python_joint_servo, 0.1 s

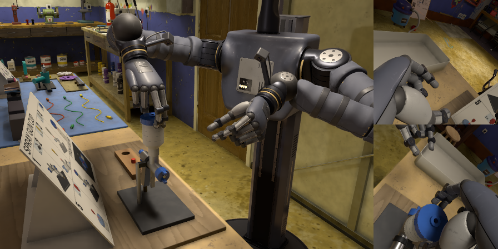R joints 103 28 -87 82 109 -64 -14, 578 -22 1047, 0 -1 -100, 37 93 -1, 64, tips 15 7 124, 24 86 125, 6 86 125, -10 41 66, -22 39 59. L joints 60 53 -57 136 18 -79 141, 551 141 1043, 64 -64 -43, -71 -71 0, 23, tips 16 -20 125, 15 -74 126, 6 -43 74, -10 -40 66, -22 -39 59. Torso joints 616. Base. Camera 1115 513 1311, -73 -59 -35, -63 78 1
right.servo_j([1.797, 0.487, -1.525, 1.429, 1.900, -1.125, -0.249])
right.gripper.move(0.064)
right.move_thumb(0.015, 0.007, 0.124)
right.move_index(0.024, 0.086, 0.125)
right.move_middle(0.006, 0.086, 0.125)
right.move_ring(-0.010, 0.041, 0.066)
right.move_little(-0.022, 0.039, 0.059)
left.servo_j([1.049, 0.929, -1.000, 2.368, 0.318, -1.385, 2.455])
left.gripper.move(0.023)
left.move_thumb(0.016, -0.020, 0.125)
left.move_index(0.015, -0.074, 0.126)
left.move_middle(0.006, -0.043, 0.074)
left.move_ring(-0.010, -0.040, 0.066)
left.move_little(-0.022, -0.039, 0.059)
torso.move(0.616)
base.move(0.000, 0.000, 0.000)

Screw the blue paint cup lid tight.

right.servo_j([1.713, 0.383, -1.404, 1.189, 2.067, -1.367, -0.784])
right.move_index(0.023, 0.086, 0.125)
right.move_ring(-0.010, 0.041, 0.065)
left.servo_j([1.048, 0.930, -1.000, 2.367, 0.318, -1.383, 2.455])
left.move_ring(-0.010, -0.040, 0.065)
left.move_little(-0.021, -0.039, 0.059)
